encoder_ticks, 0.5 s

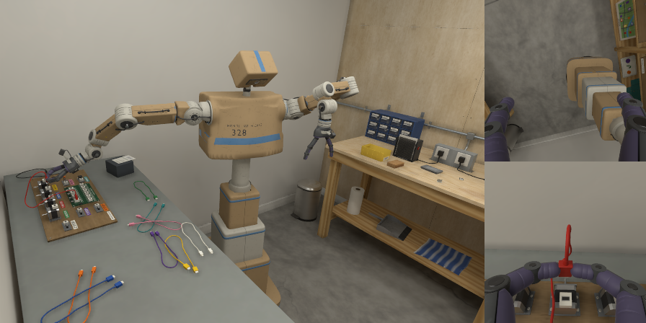R joints -9 93 -120 63 38 -42 -85, -38 -933 151, 23 -88 -42, -97 -25 0, 10, tips 0 -13 129, 0 14 130. L joints 130 40 -104 123 -84 31 -99, 314 262 294, 0 0 -100, 0 -100 0, 126, tips 0 75 146, 0 -74 147. Torso joints 633. Base. Camera 1447 -637 814, -85 37 -38, 38 92 6
1949,3102,687,2760,2476,1576,1084,10,0,-13,129,0,14,130,3522,2509,862,3453,1096,2404,923,126,0,75,146,0,-74,147,633,0,0,2048

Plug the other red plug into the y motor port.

1949,3003,701,2676,2397,1540,1137,0,0,2,120,0,-11,112,3522,2508,862,3453,1096,2404,923,126,0,75,146,0,-74,147,633,0,0,2048
